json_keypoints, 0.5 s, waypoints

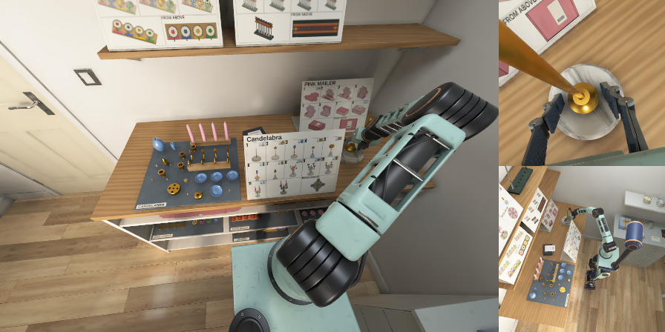R 559 -501 61, 45 -24 -86, -47 -88 0, 72. Base. Head -7 53. Camera -6 126 714, 60 -7 -80, -11 -99 0
{"arm": {"points": [505.1, -471.7, 164.4, 580.3, -459.9, 60.7, 537.0, -541.3, 61.1]}, "base": [0.0, 0.0, 0.000], "head": [-0.115, 0.922]}

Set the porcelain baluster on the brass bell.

{"arm": {"points": [479.9, -431.1, 244.1, 555.4, -413.7, 140.6, 514.9, -501.0, 141.2]}, "base": [0.0, -0.2, 0.000]}
